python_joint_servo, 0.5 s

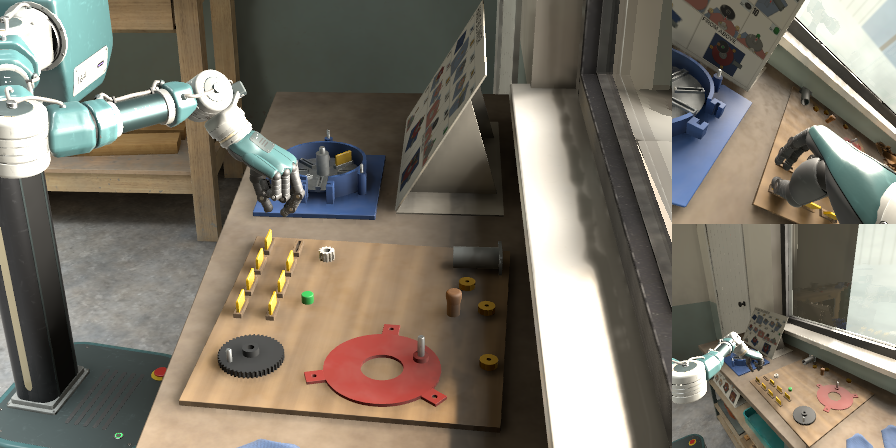R joints 86 61 -92 119 52 -68 65, 537 -183 72, 1 -1 -100, 100 2 1, 16, tips 15 32 124, 24 62 126, 6 62 125, -10 40 66, -21 39 60. Torso joints 602. Base. Camera 1097 -1705 906, -25 84 -47, 96 27 -3
arm.servo_j([1.495, 1.071, -1.597, 2.074, 0.900, -1.181, 1.126])
arm.gripper.move(0.016)
arm.move_thumb(0.015, 0.032, 0.124)
arm.move_index(0.024, 0.062, 0.126)
arm.move_middle(0.006, 0.062, 0.125)
arm.move_ring(-0.010, 0.040, 0.066)
arm.move_little(-0.021, 0.039, 0.060)
torso.move(0.602)
base.move(0.000, 0.000, 0.000)

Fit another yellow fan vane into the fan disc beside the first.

arm.servo_j([1.457, 1.198, -1.600, 2.046, 0.961, -1.014, 0.918])
arm.gripper.move(0.015)
arm.move_thumb(0.015, 0.031, 0.124)
arm.move_little(-0.022, 0.039, 0.059)
